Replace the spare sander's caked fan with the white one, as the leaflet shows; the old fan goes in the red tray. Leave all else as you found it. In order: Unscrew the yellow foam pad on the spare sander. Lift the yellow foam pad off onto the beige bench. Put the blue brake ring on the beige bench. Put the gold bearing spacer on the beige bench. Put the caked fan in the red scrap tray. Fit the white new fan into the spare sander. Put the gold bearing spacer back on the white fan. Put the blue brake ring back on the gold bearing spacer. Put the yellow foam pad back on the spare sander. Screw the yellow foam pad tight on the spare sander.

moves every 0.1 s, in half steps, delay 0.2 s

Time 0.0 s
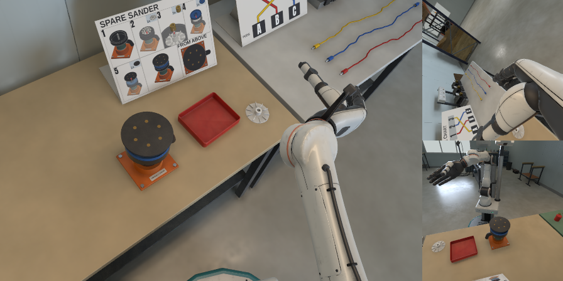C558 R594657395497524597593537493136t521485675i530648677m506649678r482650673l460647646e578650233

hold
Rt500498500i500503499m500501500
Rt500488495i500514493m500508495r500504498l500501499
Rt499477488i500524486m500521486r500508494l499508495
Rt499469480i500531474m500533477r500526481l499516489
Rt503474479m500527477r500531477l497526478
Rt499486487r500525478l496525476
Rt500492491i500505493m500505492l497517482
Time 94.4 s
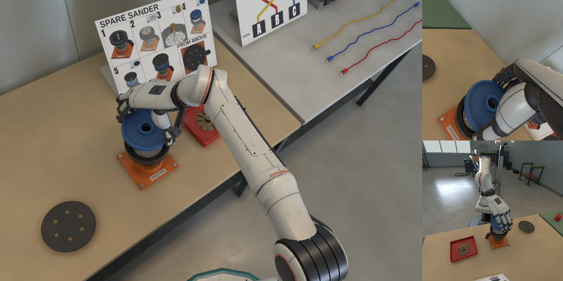C558 R483717386495600496410498544131t522492677i530644678m506645678r482638673l461638650e563647286

R502500496502500499500
R505506493505500497500
R507510492505500497500
R508512493505500497500
R505516497
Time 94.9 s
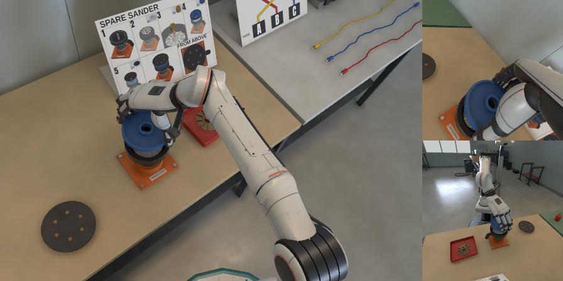C558 R483718386497600498410498544131t521492677i530644678m506645678r482638673l461638650e563647284

R503516498
R502516499
R502516499
R502520499
R502524496
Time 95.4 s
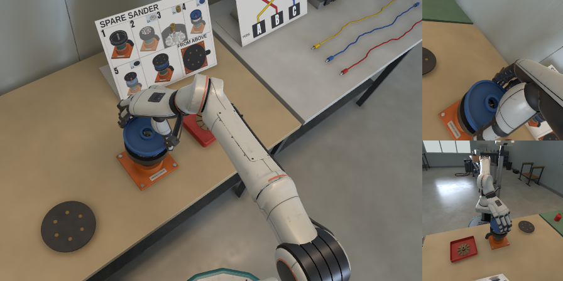C558 R484723385498600499410499544131t521492677i530644678m506645678r482638673l461638650e563647284

R503524498
R502522499m500496500l500498501
R502518499t500506501i500497501m500498500r500499500l500500501
Rt500499500i500501500m500500501r500501500
Rm500501500l500502499
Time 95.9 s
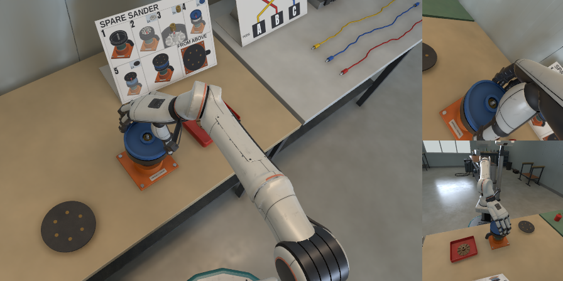C558 R484730385498600499410499544131t521492677i530644678m506645678r482638673l461637651e563647285

Rt500499500i500501500m500502500r500502500l500503498
Rt500499500m500502500r500503500l500504498
Rt500497500i500503500m500503500r500504500l500504498
Rt500491497i500508497m500508497r500514498l500513492
Rt500490496i500509496m500508496r500515497l501513492
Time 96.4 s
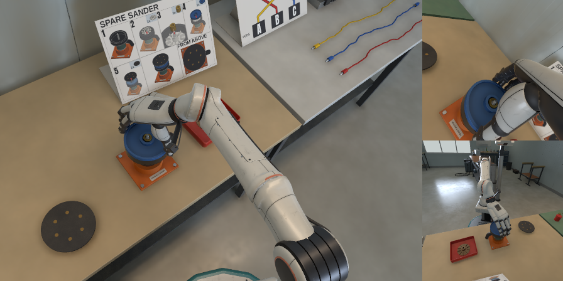C558 R484730385498600499410499544136t521489676i530646677m506647678r482641673l461641649e563647285

Ri500506497m500505497r500511497l500514491
Rt500497498l499506496
Rl499502499
Rl500498501
Rl500497502
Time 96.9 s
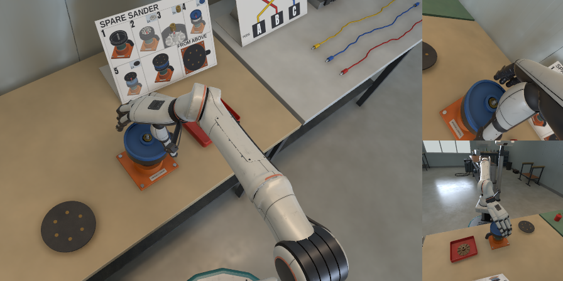C558 R484730385498600499410499544136t521478672i530655674m506655674r482656670l460657639e563647285

Rl500496503
hold
hold
R502480499
R501462497
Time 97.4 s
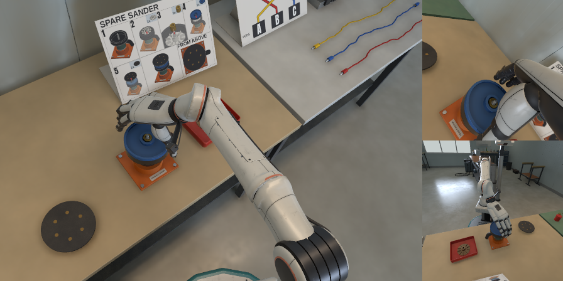C558 R484730385498600499410499544136t521478672i530655674m506655674r482656670l460653642e563647285

R496442489502498503500
R486442476501494506500t500497498i500503498m500503498r500503498l500503498
R467456450505486513500t500494496i500506496m500506496r500506496l500506495
R451482426506480519500
R443498415506476522500
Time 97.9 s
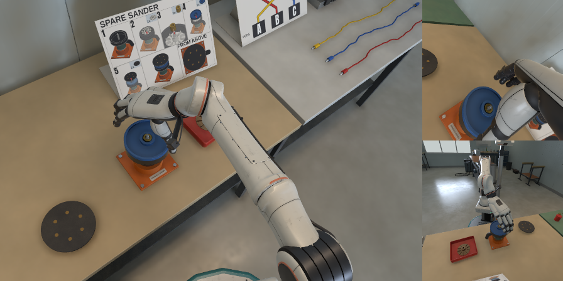C558 R481719382495600501409495541136t521477671i530656673m506656673r482657668l460654641e565646280

R443504415506476522500l499504497
R441514416506476522500
R444522417504474519500
R445534423502474515500
R446544425501474513500
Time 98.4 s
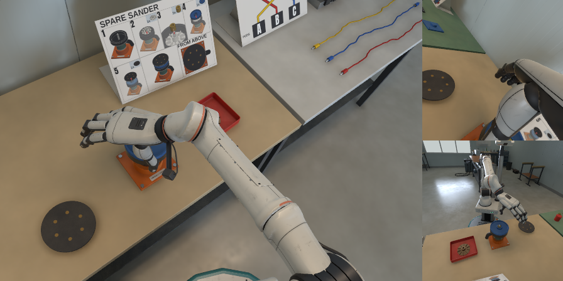C558 R465719360476597504405475519136t521473668i530661670m506661670r482662666l461656640e568645271

R450556432499476510500
R451564434499476507500
R455568441498476505500
R456574442499476503500
R459572448498478501500
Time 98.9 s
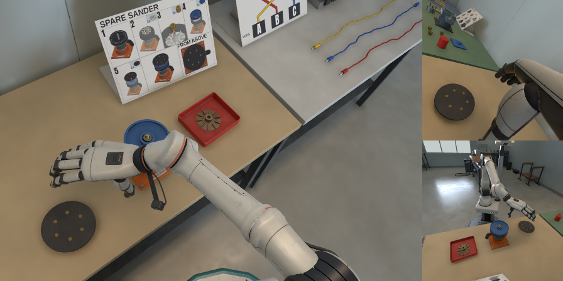C558 R450733341467595499406467496136t521473668i530661670m506661670r482662666l461657639e563645275

R462564450498480501500
R473548460498484501500
R483532475498490501500
R493514488499494503500
hold
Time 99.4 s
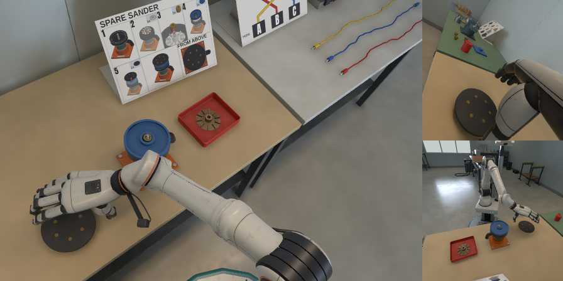C558 R440749328468595493408468479136t521473668i530661670m506661670r482662666l461657639e554648282

hold
hold
R497506499499500494500
R492512498499500487500
R486520496502500478500
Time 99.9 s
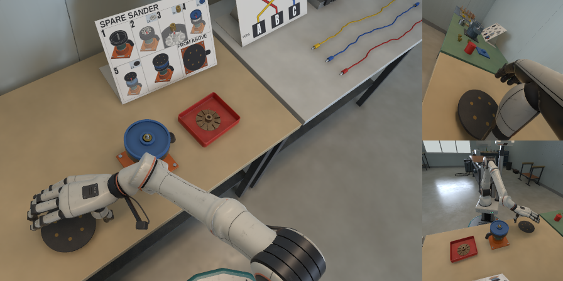C558 R439751327468594492408467478136t521473668i530661670m506661670r482662666l461657639e553649283

R483522494503500473500
R479528496506500469500
R479528496504498470500
R485528497503498477500
R492526498503500485500t500502502i500496502m500498502r500497502l500499501
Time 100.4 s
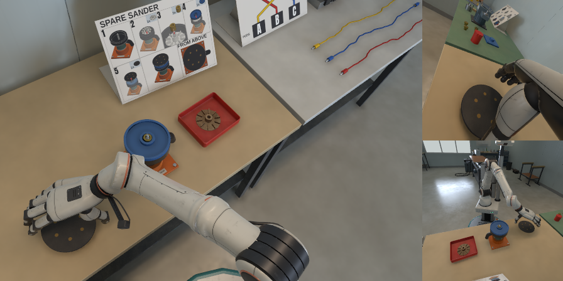C558 R435758326492599494403490477136t521473668i530661670m506661670r482662666l461657639e544652287

R498526497t500502501i500498501m500500501
R501524497t500506502i500496501m500499500r500497502
R503514498t500502500i499500500m500499500
Rt500504502i500498501m500498501
Rt500507502i500497501m500497501
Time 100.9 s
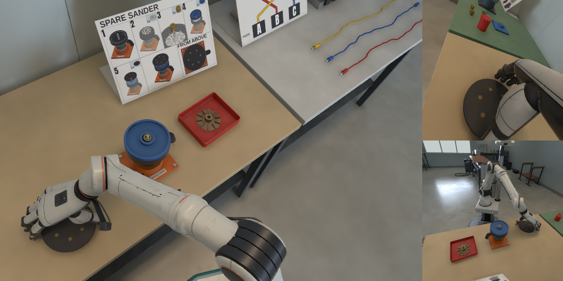C558 R434766326502600494403501477136t521476670i530657671m506660671r482659668l461655640e539655288

R502498499t500498500i500500501m500499501r500498501l500491506
Rt500502502i500496503m500494504r500492505l500487508
Rt500505504i500492505m500490505r500488505l500486508
Rt500509505i500488505m500488504r500488503l500491505
Rt500509504i500489504m500489503r500488501l500497502
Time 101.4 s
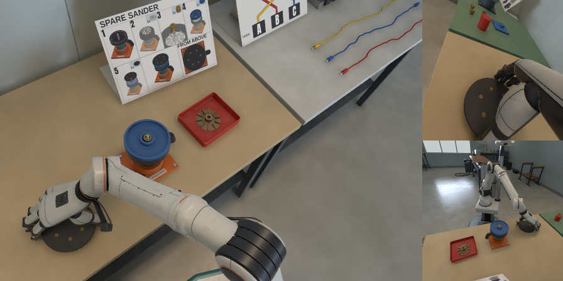C558 R434766326501600495403500477136t521479672i530655673m506655675r482654671l461645647e539654288

Rt500499499i500501500m500502500r500498500l500503499
Rt500508502i500499500m500502500r500502500l500504498
Rt500514504i500497501
Rt500518505i500494502m500497500r500499500
Rt500516505i499493503m500497501
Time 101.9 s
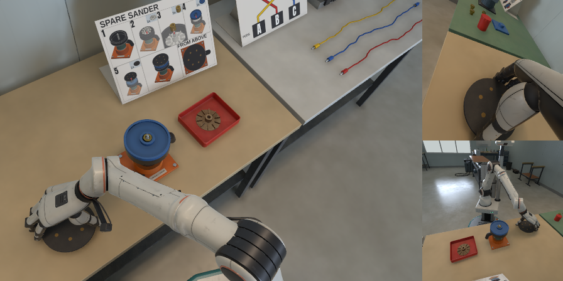C558 R434765326502600495403500477136t521481673i530650676m506649677r482645673l460643648e539654288

Rt500514505m500496501
hold
hold
R502486499r500499500
R503466501
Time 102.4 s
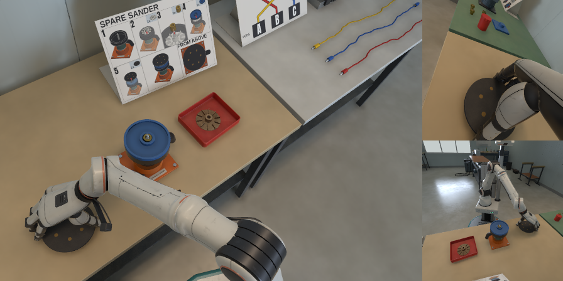C558 R434765326502600495403501477136t521483675i530651676m506649678r482645673l460644648e539654288

R506446506
R511434512500498500500
R525428527500494500500
R537426541500492500500
R546424548500492500500
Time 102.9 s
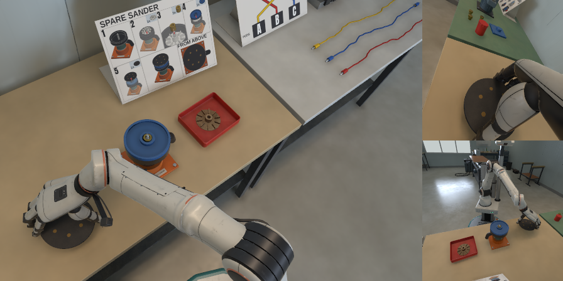C558 R436754328501600495403500475136t521484675i530651676m505649678r482645672l460644648e544652287

R546422550499492498500
R547420551499490498500
R548420553499490498500
R550426556501490497500
R555434561500490496500
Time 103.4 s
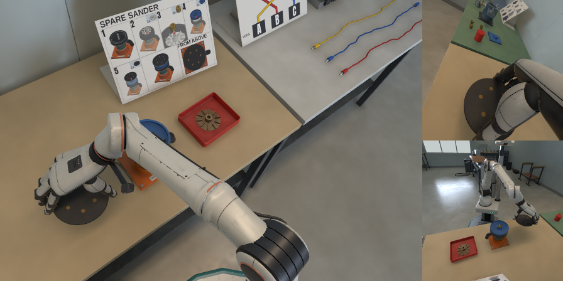C558 R447733341501600495406499467136t521484675i530651676m505649678r482645672l460644648e549651289

R561444567498490497500
R563454570499490498500
R564468572499490498500
R568480574500490496500
R572490579500492496500
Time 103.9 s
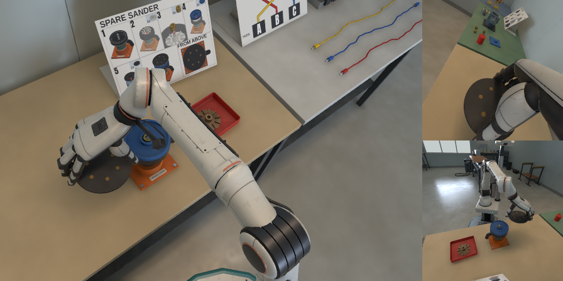C558 R462718358501600495409499458136t521484675i530651676m505649678r482645672l460644648e550654297

R571496577499492498500
R568500574499492498500t499512503i499491503r501498501
R562502568501492497500
R549502550501494497500
R534502531501496497500
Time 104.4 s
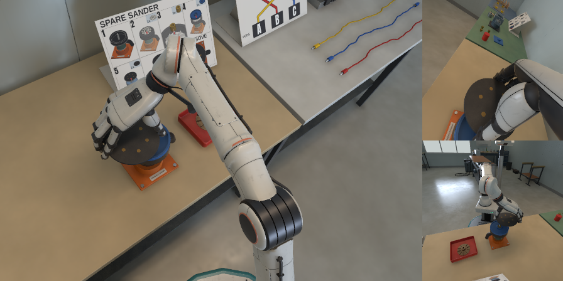C558 R479716379502600495413499451136t521483675i530651676m505649678r482645673l460644648e550661311

R516500516
hold
R502498499
hold
hold
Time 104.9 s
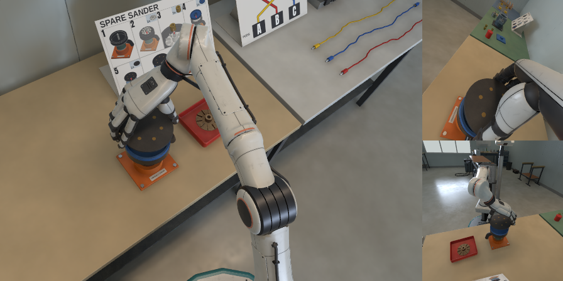C558 R485717385503600495414500449136t520483675i530650676m505648678r482644673l460644648e550664315

R503504498496500498500
R503510498494500497500t501513503m501498500
R502514499495500498500
R503514498496500500500
R503514498
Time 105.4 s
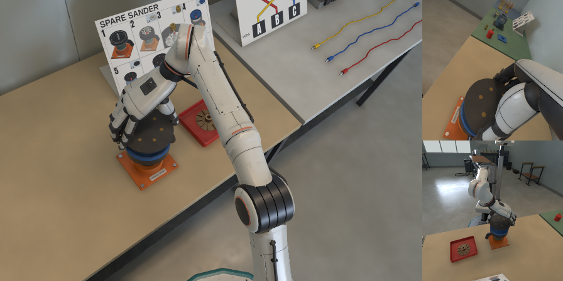C558 R485719385505600492414500449136t521483675i530650676m506648678r482644673l460644648e550665317

R503514498
R502508499
hold
hold
R501498497502516499500
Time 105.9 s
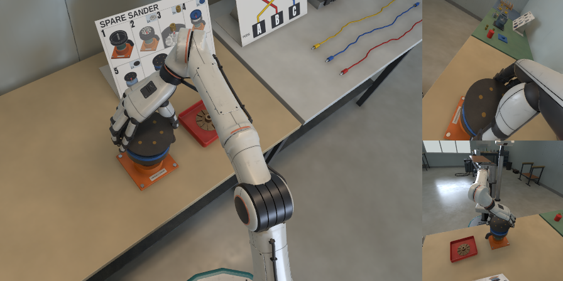C558 R485722385504599491414499449136t521483675i530650676m506648678r482644673l460644648e550666317

R501498497502532499500
R501498497500540500500
R501498497500542500500
R501498497503540501500
R501498497503540501500
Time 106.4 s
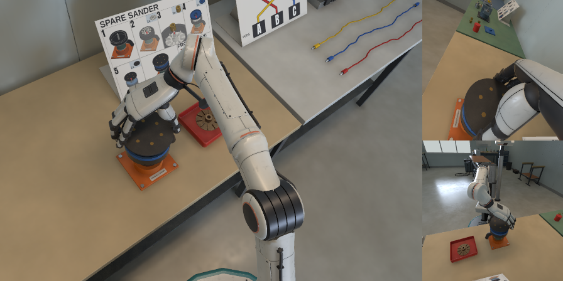C558 R485722384502599489404499473136t521483674i530650676m506648678r483644673l460644648e554659310

R501498497502540499500
R499498498502540499500
R499498498503540501500
R499498498502540499500t502513503m500498500r500499500
R499498498503540498500
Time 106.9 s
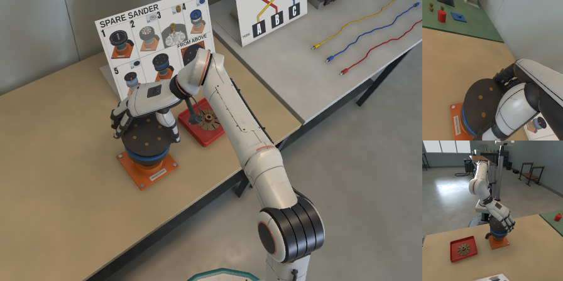C558 R484722384498599489401499511136t521483674i530650676m506648678r483644673l460644648e559652298

R499498498503540498500
R499498498502538499500
R499496498502536499500
R501496497502522499500
Rt499513503
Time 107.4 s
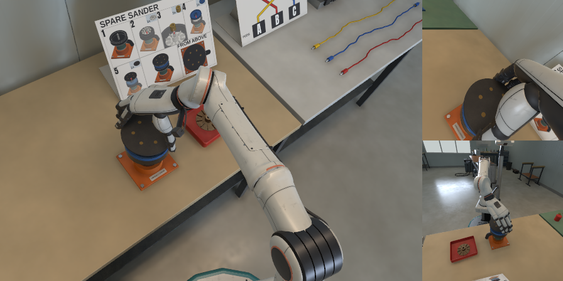C558 R483722385495599491411500546136t522483674i530650676m506648678r482644673l460644648e562648287

hold
hold
R501498497499504498500t500506502i500496501m500499500
R502498499499508498500t501500500i500501500m501500500r501500500
R502498499500508500500t501499500m500501500r500501500l500501500
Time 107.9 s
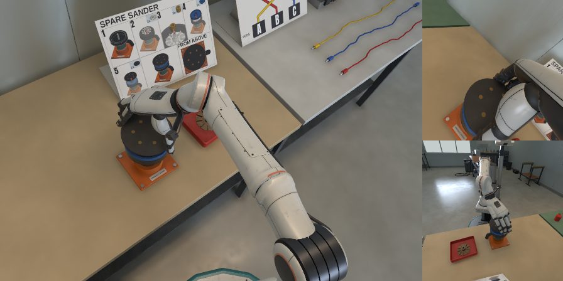C558 R483722385495599491413500550136t521483674i530650676m506648677r482644673l460644648e563647285

R503498498502508499500t501499500i500505498m500502500r500502500l500502499
R503498498501508497500t501499500i500508497m500503499r500503500
R503498498502508499500t501499500i500504498m500503499r500503500l500503498
R504490500504506502500t500493497i500509495m500508496r500510497l500506496
R506480499510502506500t499490494i500510493m500512493r500511494l500513491
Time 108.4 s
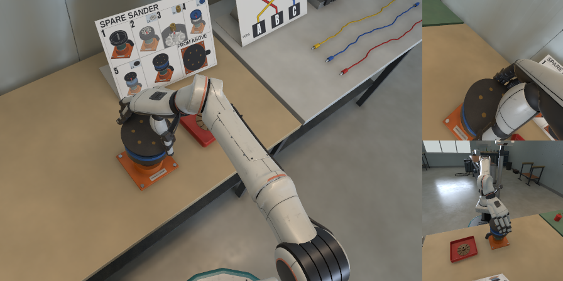C558 R483722385494600492417500556136t522480674i530654675m506651677r483647673l460645647e563647283

R509466500518500511500t499491494i500513491m500509494r500510494
R510458501522500515500i500506495m500504497r500508495
R503456501523496517500t500500499i500500499
R494460501523490519500i500497502l499504497
R482468501518484520500t500501499
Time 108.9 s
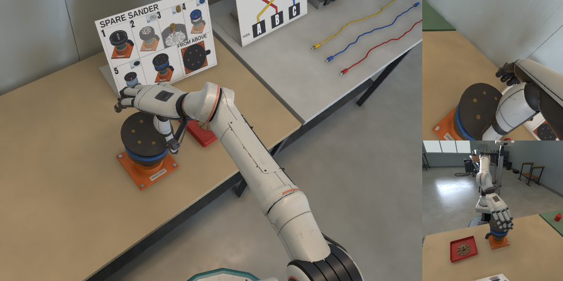C558 R484714386484598508418482555136t521471669i530664668m506662670r482661666l461655640e568645274

R476478502513480518500
R478490501507482517500i500499500
R485500502505486513500t500501500
R493510499
R496518498499498503500
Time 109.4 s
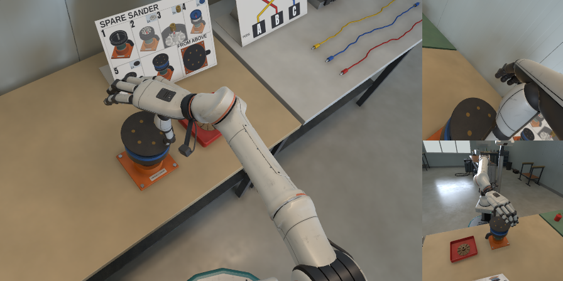C558 R477709387467593516415464539136t521472668i530660670m506662670r482662665l461657639e569645275

R487514485
R471506473
R443506468
R421506474
R409504498t501501501
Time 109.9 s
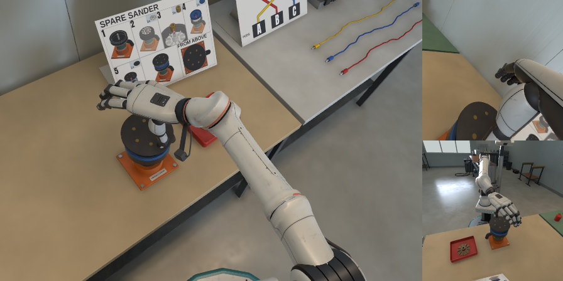C558 R471711383467593514415464539136t521471667i530660669m506662670r482662665l461657639e568645275

R414504526
R430504556
R451502576t496502500
R481502589t495502500
R512502590t495502500
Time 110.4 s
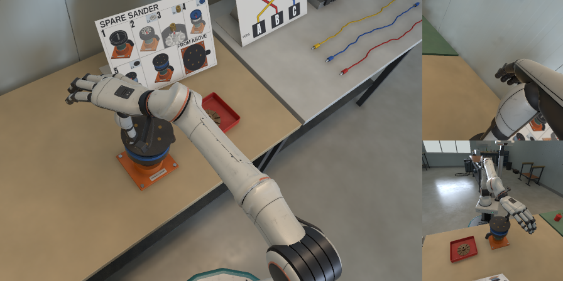C558 R451711391469594513414466539136t525472668i530660669m506662670r482662665l461657639e557649288

R544502578t495500500
R567502561
R584504535t497496499
R592504508t499496498
R586506474t499496498
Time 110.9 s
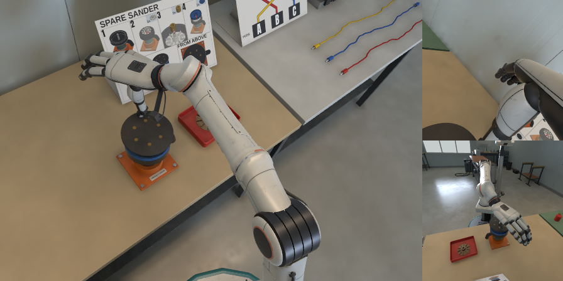C558 R463711409467594514415465539136t520475669i530660669m506662670r482662665l461657639e557653299

R574506449t499497499
R551506427
R527506414t499497499
R494508412t498496498
R468508415
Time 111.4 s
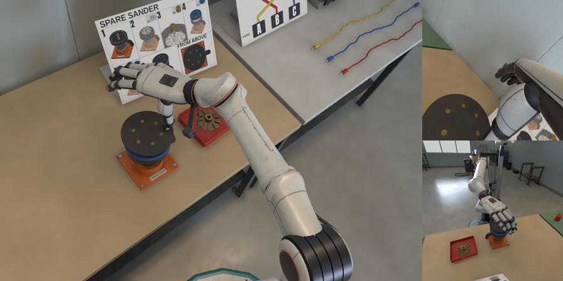C558 R478711395466593515416463539136t521475669i530660669m506662670r482662665l461657639e566646282

R439508433t500494497
R422506457t503494498
R413506489t499496498
R413504517t504498499
R427502546t498501500
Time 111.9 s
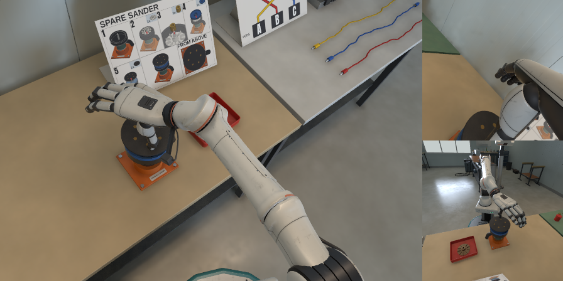C558 R462711382468594515415465538136t519468666i530660669m506662670r482662665l461657639e565645277

R445500570t503502501
R474500584t497504501
R504500588t504503501
R535500581t504503501
R559500568t500503501
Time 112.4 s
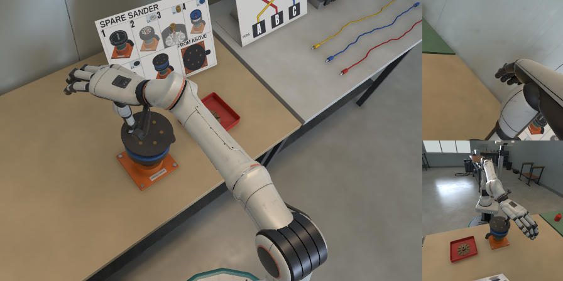C558 R451712400469594514414466539136t521470666i530660669m506662670r482662665l461657639e555651295

R580502544t501502500
R590502516t501501500
R589504482t500501500
R583504455
R557506431t497499500
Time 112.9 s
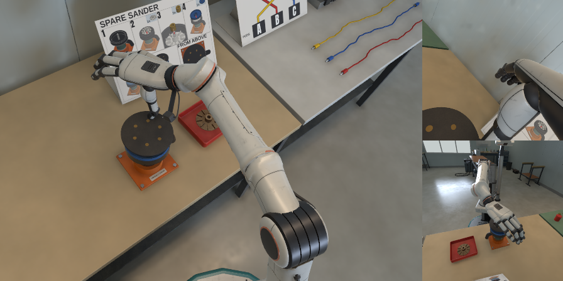C558 R471711408467593515415464539136t528474667i530660669m506662670r482662665l461657639e561651295

R537506419t498497500
R515506425
R499506445t501494499
R496508472t499493498
R500508488
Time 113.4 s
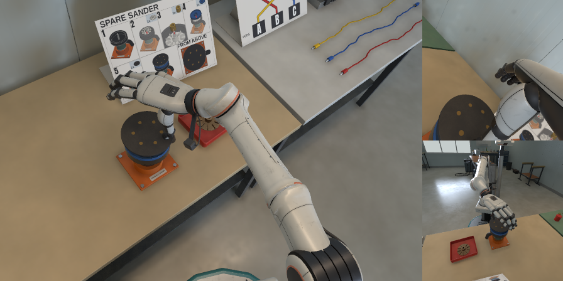C558 R478711391466593516416463539136t525476669i530660669m506662670r482662665l461657639e568645278

Rt499493497
Rt501492497
R500506496t503492497
R490506483t499493498
R476504465
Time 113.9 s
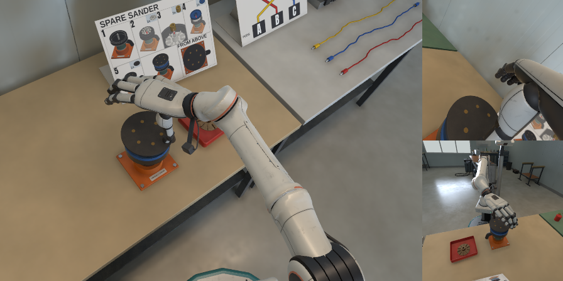C558 R478711389467593515415464538136t524472668i530660669m506662670r482662665l461657639e568645277

R452504456t499496498
R428504458t505498498
R411504481t505501499
R409502510t499503501
R422502542t499504501
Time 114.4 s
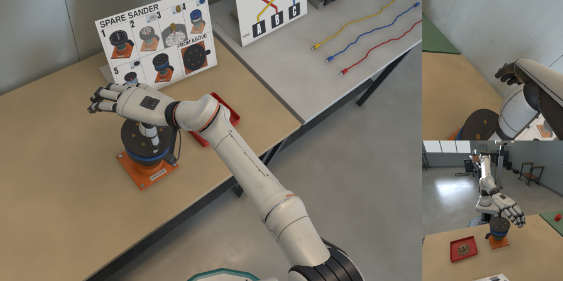C558 R464712381468594515415465539136t526466665i530660669m506662670r482662665l461657639e566645276

R441502566t495505501
R467502583t498505501
R496500590t497505501
R530500584t501502500
R555500572t500502500
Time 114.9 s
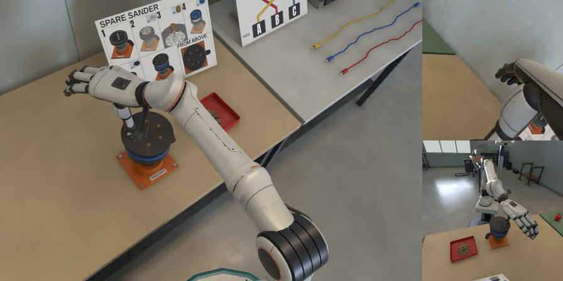C558 R451712399469594514414466539136t525472666i530660669m506662670r482662665l461657639e555651294

R578500548
R591502522t499500501
R590502488
R582504463t497499501
R564504434t500498500
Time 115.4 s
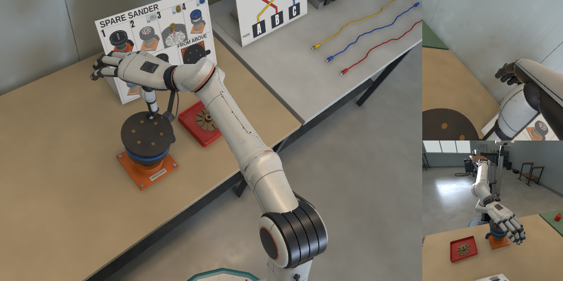C558 R470711408467593515415463539136t528474667i530660669m506662670r482662665l461657639e560651296

R540506417
R507506411t500496499
R478508413t499495499
R451508426t500495499
R428506446t500495499
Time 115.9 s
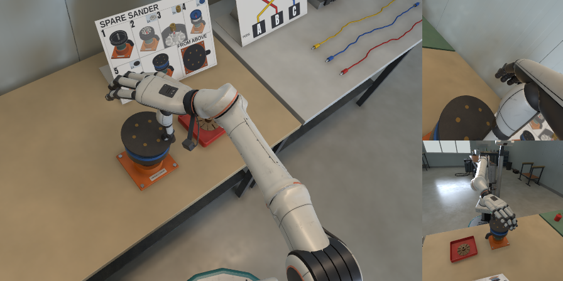C558 R476711388466593516416463539136t526474668i530660669m506662670r482662665l461657639e568645276

R414506475t500495498
R411506502t501496499
R419504535t502498499
R435502560t503501501
R463502581t501502501
